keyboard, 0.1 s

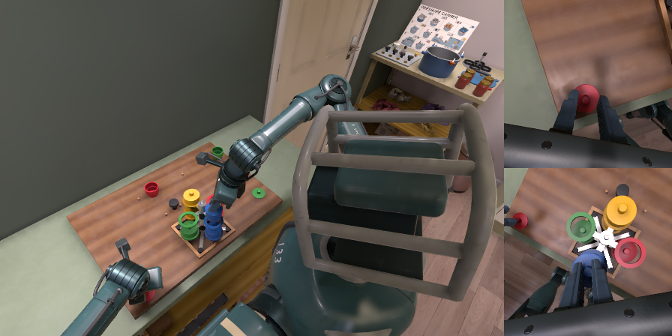R -45 648 492, -35 94 1, 7 1 100, 11. L -210 772 318, -10 94 33, 96 1 27, 27. Base. Camera 849, 7 71 70, 100 -9 0

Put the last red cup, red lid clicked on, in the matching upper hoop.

R> x11 L> f4
